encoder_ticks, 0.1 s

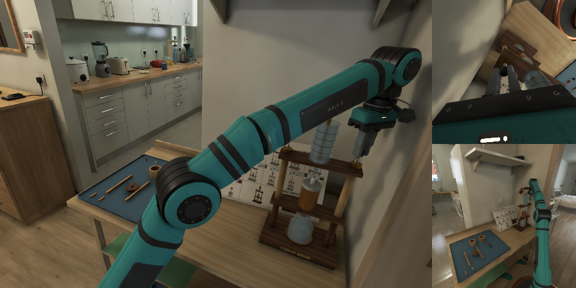R joints 69 26 42 0 112 -89, 350 -742 394, 0 0 -100, -34 94 0, 16. Base. Camera -217 -338 676, 90 -1 -44, 1 -100 4
2831,2343,2526,2052,3320,1038,16,0,0,2048

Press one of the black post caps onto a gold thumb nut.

2831,2340,2531,2052,3318,1038,9,0,0,2048
